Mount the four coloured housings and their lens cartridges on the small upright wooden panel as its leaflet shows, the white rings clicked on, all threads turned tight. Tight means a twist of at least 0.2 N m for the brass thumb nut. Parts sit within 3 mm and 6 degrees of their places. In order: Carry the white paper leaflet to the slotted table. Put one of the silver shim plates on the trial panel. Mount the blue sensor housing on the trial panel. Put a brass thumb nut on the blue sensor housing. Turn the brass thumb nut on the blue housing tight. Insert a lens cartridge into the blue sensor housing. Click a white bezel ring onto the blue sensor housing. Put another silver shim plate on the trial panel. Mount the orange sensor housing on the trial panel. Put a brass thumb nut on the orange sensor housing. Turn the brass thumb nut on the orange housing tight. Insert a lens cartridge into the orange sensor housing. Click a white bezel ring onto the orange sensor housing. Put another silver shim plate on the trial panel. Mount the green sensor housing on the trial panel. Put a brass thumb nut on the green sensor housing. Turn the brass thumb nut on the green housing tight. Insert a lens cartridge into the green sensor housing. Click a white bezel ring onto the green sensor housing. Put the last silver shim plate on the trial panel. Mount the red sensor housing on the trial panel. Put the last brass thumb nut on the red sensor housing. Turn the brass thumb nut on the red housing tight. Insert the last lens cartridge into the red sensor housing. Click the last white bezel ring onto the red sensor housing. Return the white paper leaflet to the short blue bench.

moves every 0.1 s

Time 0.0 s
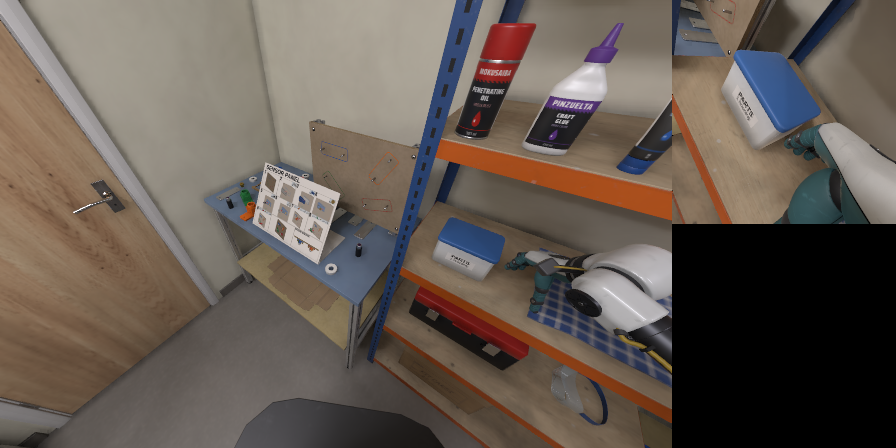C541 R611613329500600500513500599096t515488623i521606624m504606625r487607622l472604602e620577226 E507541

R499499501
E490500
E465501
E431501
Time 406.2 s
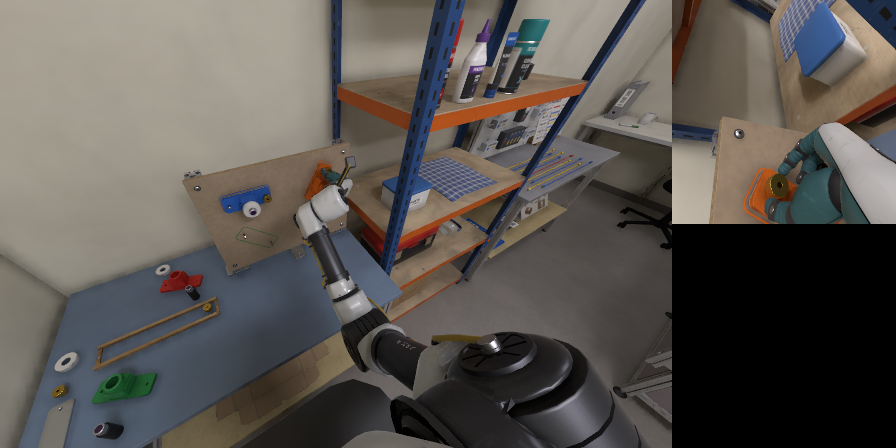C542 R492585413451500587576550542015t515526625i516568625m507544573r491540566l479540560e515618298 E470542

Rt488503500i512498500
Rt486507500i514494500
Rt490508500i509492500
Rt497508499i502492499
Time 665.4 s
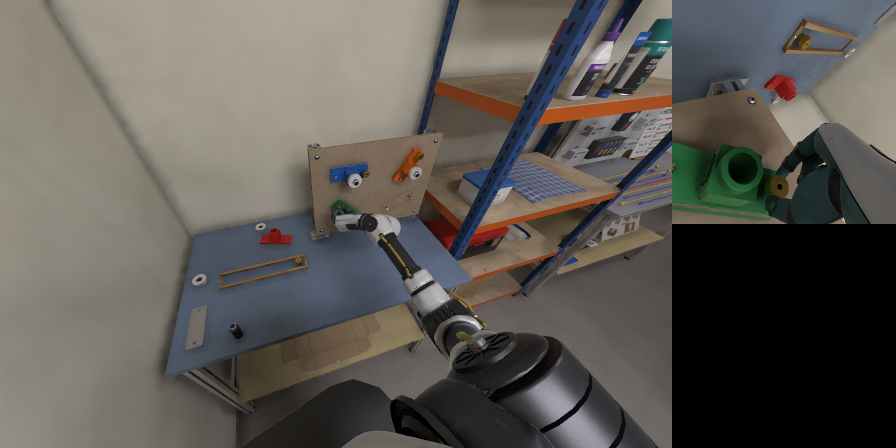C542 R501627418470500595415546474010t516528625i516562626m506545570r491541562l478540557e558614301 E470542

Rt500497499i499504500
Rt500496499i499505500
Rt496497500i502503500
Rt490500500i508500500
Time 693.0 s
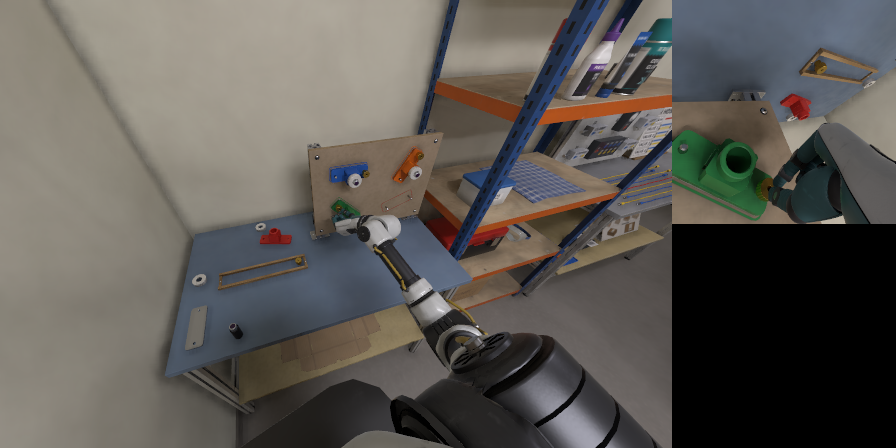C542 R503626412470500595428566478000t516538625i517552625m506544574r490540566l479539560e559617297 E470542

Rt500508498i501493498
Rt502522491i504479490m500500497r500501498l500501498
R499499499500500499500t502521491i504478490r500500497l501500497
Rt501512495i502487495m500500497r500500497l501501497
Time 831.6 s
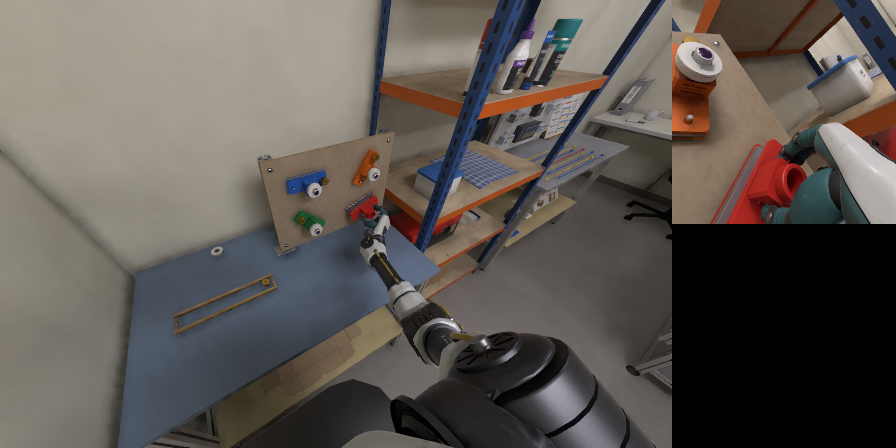C542 R531639429456511589582465545040t516519624i524574625m506574625r490543556l478542551e547617301 E470542

R498497501
R498498501
R498498501
R497498501
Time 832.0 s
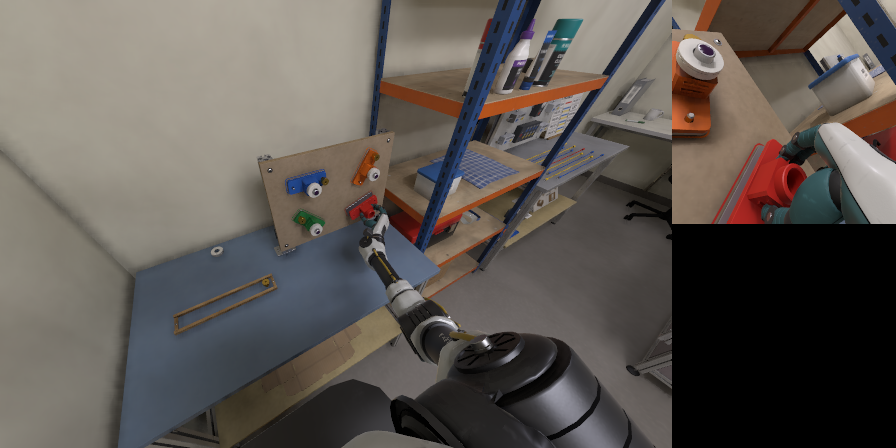C542 R530639430456511589582465545040t516519624i524574625m506574625r490543556l478542551e545617302 E470542

R497497502
R497497502
R497497503
R497498503
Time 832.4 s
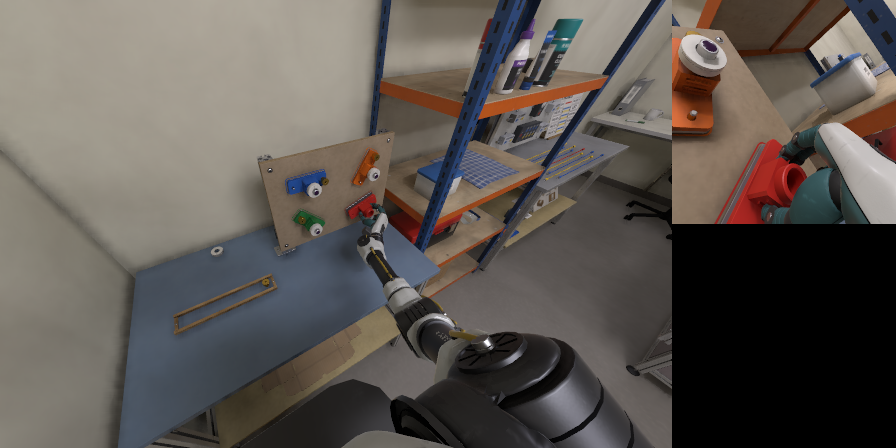C542 R529639432456511589582465545040t516519624i524574625m506574625r490543556l478542551e543616304 E470542

R497497503
R497497503
R497497504
R496497504
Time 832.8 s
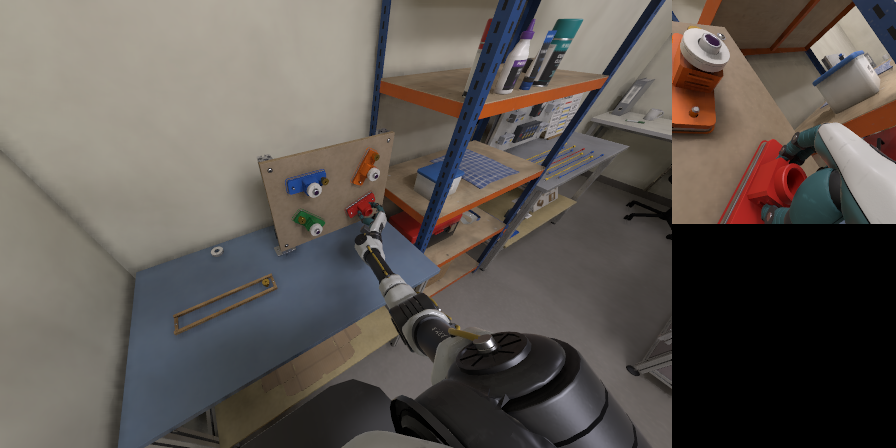C542 R528638434456511589582465545040t516519624i524574625m506574625r490543556l478542551e541615306 E470542

R496498504
R496498504
R500497498t502533490i499484497
hold
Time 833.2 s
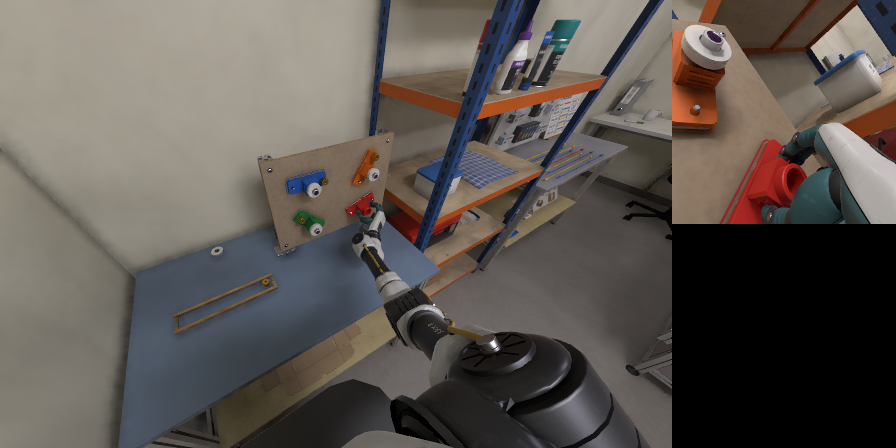C542 R528638435456511589582465545040t516519624i524574625m506574625r490543556l478542551e539614308 E470542

hold
hold
hold
hold
R499498498t501524494i499489498m499487496
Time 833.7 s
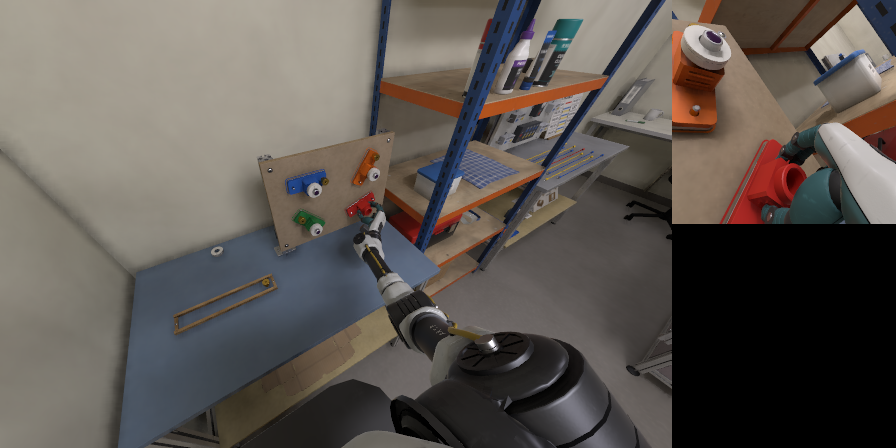C542 R528638434456511589583465545040t516519624i524574625m506574625r490543556l478542551e540614307 E470542

Rt500507499i500497500m500496499
Rt500499500i500501500m500501500
Rt500497500i500503500m500503500
Rt500495500i500505500m500505500
Rt500489500i500512500m500512500r500500503l500500503
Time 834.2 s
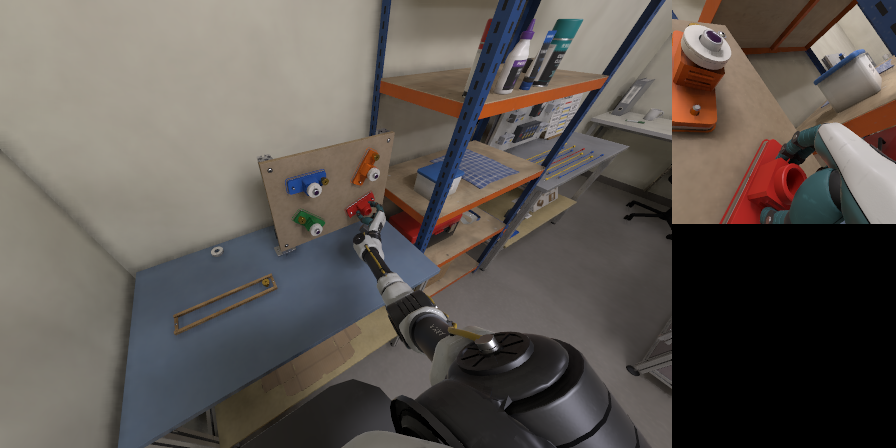C542 R528639434456511589583465545046t516516624i524577625m506577625r490543556l478542551e540614307 E470542

Rt500491500r500498506l500499504
Rt499496500i500505500m500505500r500499504l501498506
Rr500498505l501499503
Ri500499500r500498504
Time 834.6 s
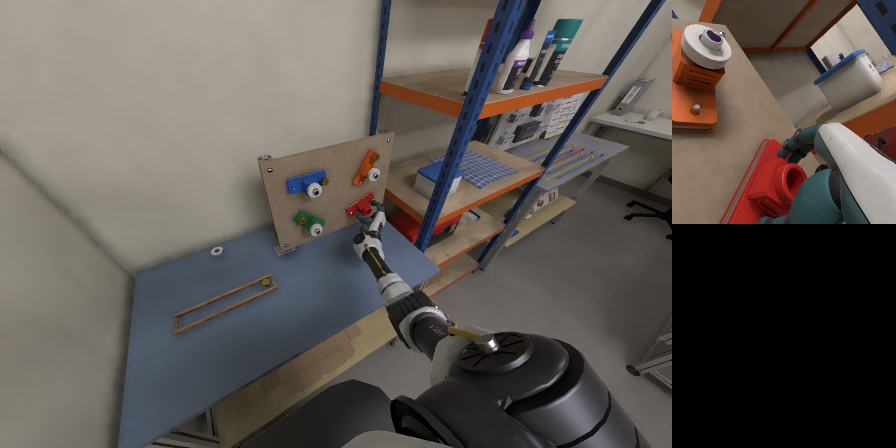C542 R528639434456511589582465545064t515507624i524586626m507587626r490541562l478540557e540614307 E470542

Rm500499500l500500502
R502497495r500500502
R505497490
R509498483l500499501
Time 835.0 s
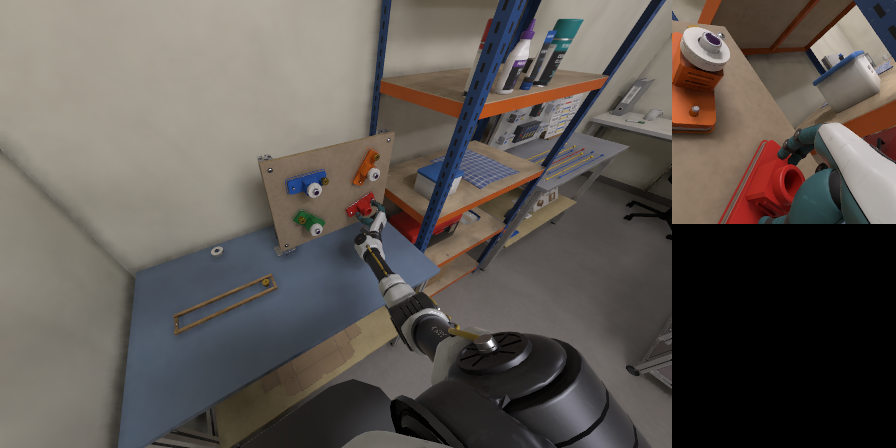C542 R529639433456511589582465545063t515508624i524586626m507586626r490540565l478540558e542615305 E470542

R512498477
R514497473
R513497473l501500501
R508497482
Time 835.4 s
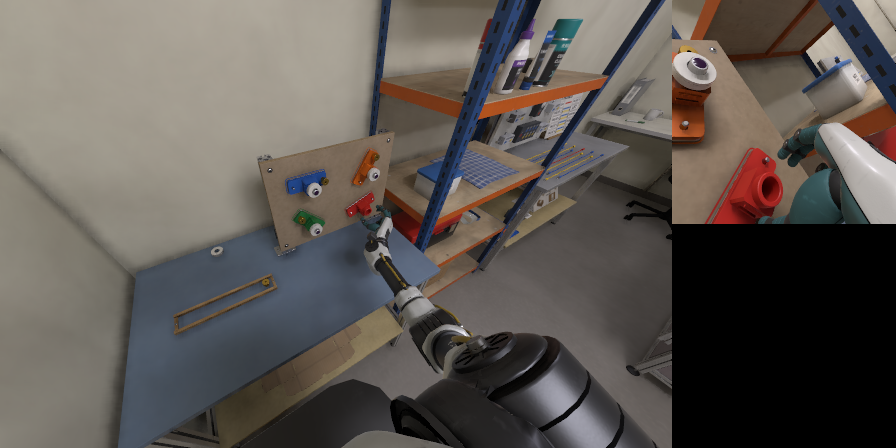C542 R534639424456511589583465545063t515508624i524586626m507586626r490540566l478539559e553619297 E470542

hold
hold
R499498500
hold
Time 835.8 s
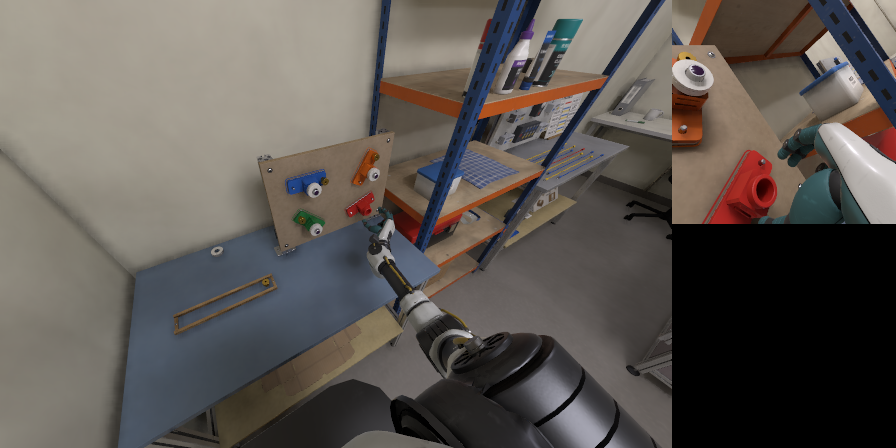C542 R535639422456511589583465545063t515508624i524586626m507586626r490540566l479539560e555619295 E470542

Ri499501500m500498499
Rt500495501i497506501m499485494
Rt500488500i494513500m498467478
Rt500483499i494516499m499464462
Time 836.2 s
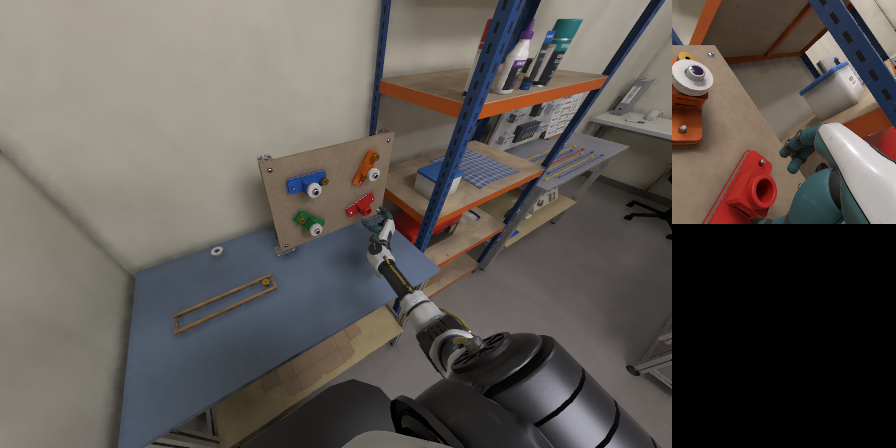C542 R535638422456511589582465545063t515502625i521593626m505567617r490540566l479539560e555619295 E470542

Rt500486498i494512498m501476459
Rm501491473
Rm501499489
Rm501500496
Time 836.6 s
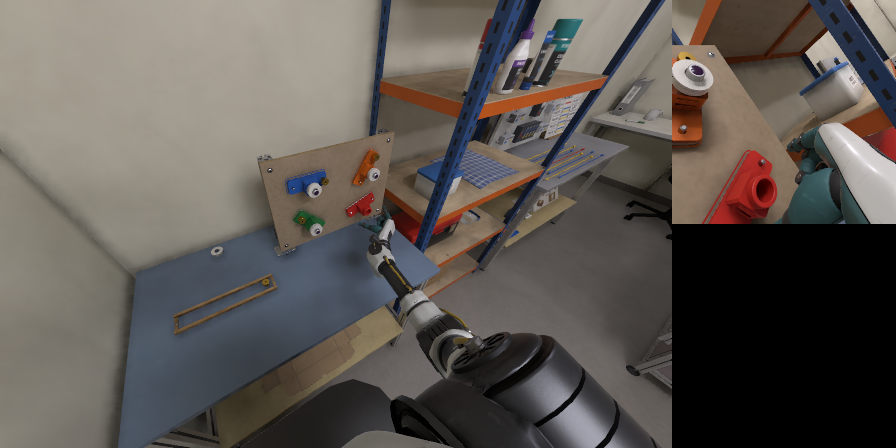C542 R535638422456511589582465545070t515488623i515604624m506544576r490540566l479539560e555619295 E470542

Rt500501500i500499500
R501498494500499499500t500511501i500488501
R504497486500497497500t500514501i500488500
R503496482500493493500t500514501i500491500
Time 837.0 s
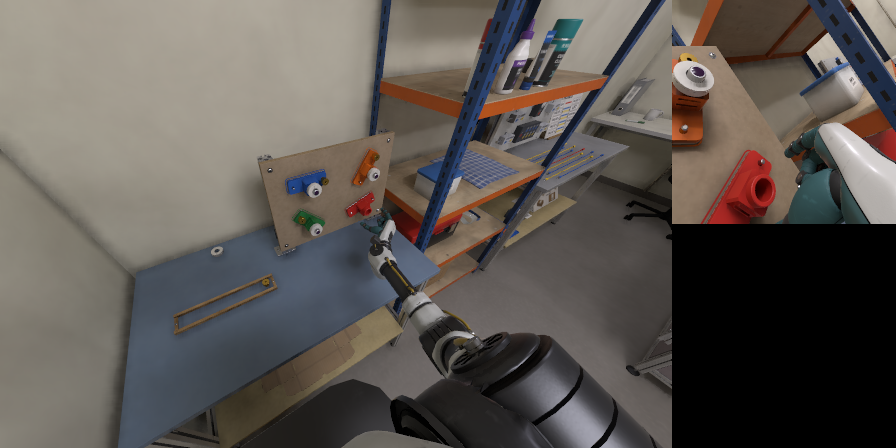C542 R535638420455512589581464546055t515498624i515592626m507544574r490540566l479539560e557619293 E470542

R500495483499489489500t500512500i500491499
R495495486499486487500t500513500i500488500
R493495488499486487500t500512500i500489500
R491495488500486487500t500501500i500498500
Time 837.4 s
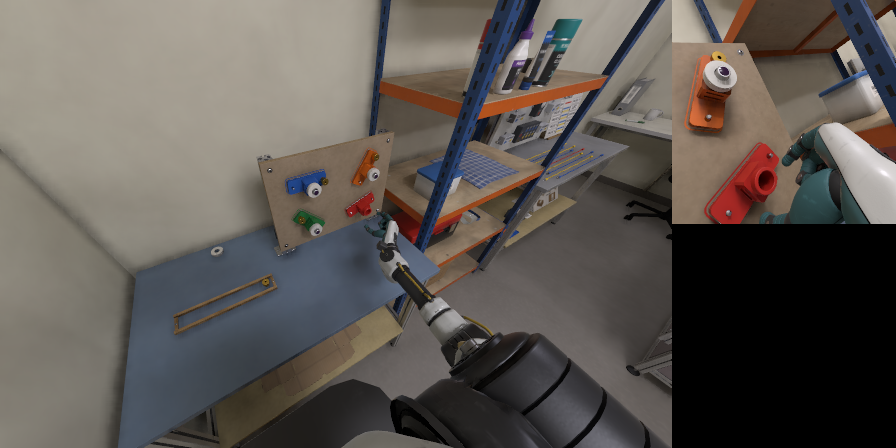C542 R534638415444521580566453558033t515513625i515580625m507544574r490540566l479539560e567617289 E470542

R490495488500486487500t501509499i501490499m500500499r500500499l500500499
R489495488499486486500t500502500i500495500m499500500r499500500l500499500
R488495488499486486500t500503500
R487494488499486487500t500505500i500495500
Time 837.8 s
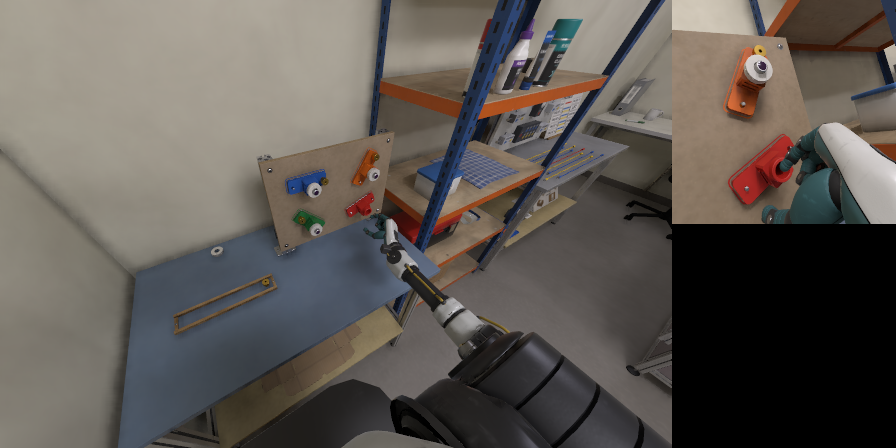C542 R530637410435533568545444569026t515518624i515574625m506544574r490540566l479539560e574614287 E470542

R487494487500487487500t501518496i501483496m500500497r500500498l500501498
R485494486500486487500t500505499i500495499m501500500r501500500l500500499
R485495486499486487500t500495501i499507501r500500501l500500501
R483494486499486486500m500500502l500500501
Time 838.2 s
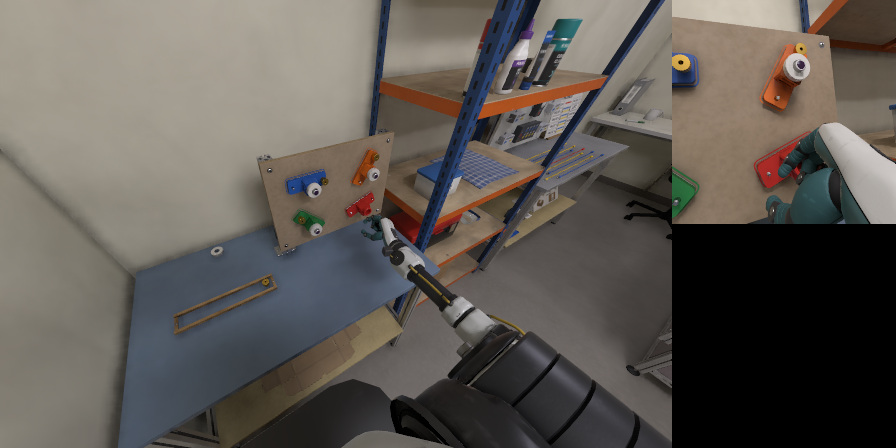C542 R524637405430545556521438576015t515525623i515568624m507544574r490540565l478539559e578612286 E470542

R480493485500486486500r500500501
R477493483500485486500
R475493482500484486500
R474493481500483486500
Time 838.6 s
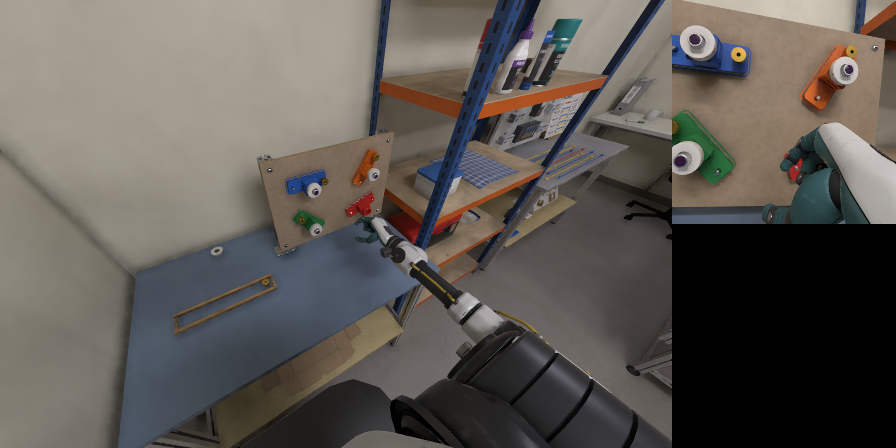C542 R517636399430559542493437578024t515519625i515574625m506544574r490540566l478539560e582609287 E470542

R472493480501484486500
R469493479501484486500
R467494478501484487500
R464495478502483487500
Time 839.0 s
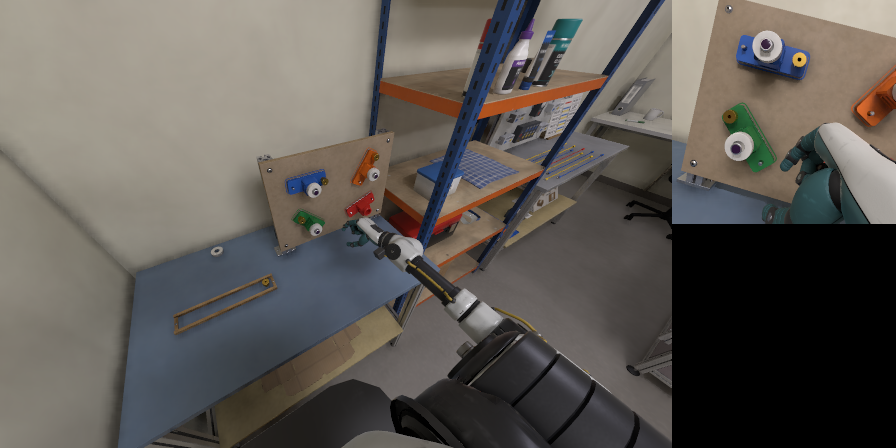C542 R506635391435571528466440572025t515519625i515574625m506544574r490540566l478539560e580609288 E470542

R461496477502483487500
R455495477503483487500
R450496477503484487500
R445497480503485487500
